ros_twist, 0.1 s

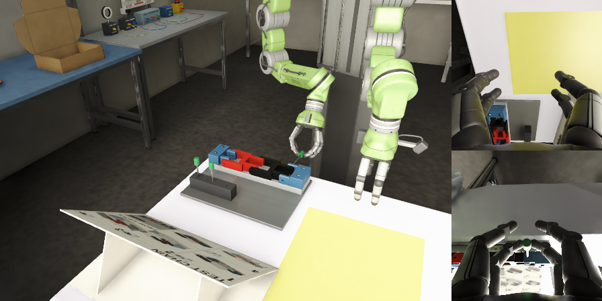R 270 83 37, 49 19 -85, -35 94 0, 29, tips 18 -23 147, 18 22 147, -18 13 145, -18 -13 144. L 441 419 176, 0 0 -100, 94 35 0, 92, tips 18 54 147, 18 -54 146, -18 -54 146, -18 54 147. Base. Camera 1131 742 701, -53 -67 -52, -77 64 -4

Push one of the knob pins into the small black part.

right_twist: {linear: {x: 0.078, y: 0.027, z: -0.006}, angular: {x: 0.00, y: 0.00, z: 0.00}}
right_gripper: {position: 0.029}
right_thumb: {thumb_x: 0.000, thumb_y: 0.000, thumb_z: 0.000}
right_index: {index_x: 0.000, index_y: 0.000, index_z: 0.000}
right_middle: {middle_x: 0.000, middle_y: 0.000, middle_z: 0.000}
right_ring: {ring_x: 0.000, ring_y: 0.000, ring_z: 0.000}
left_twist: {linear: {x: 0.000, y: 0.000, z: 0.000}, angular: {x: 0.00, y: 0.00, z: 0.00}}
left_gripper: {position: 0.093}
left_thumb: {thumb_x: 0.000, thumb_y: 0.000, thumb_z: 0.000}
left_index: {index_x: 0.000, index_y: 0.000, index_z: 0.000}
left_middle: {middle_x: 0.000, middle_y: 0.000, middle_z: 0.000}
left_ring: {ring_x: 0.000, ring_y: 0.000, ring_z: 0.000}
cmd_vel: {linear: {x: 0.000, y: 0.000}, angular: {z: 0.00}}
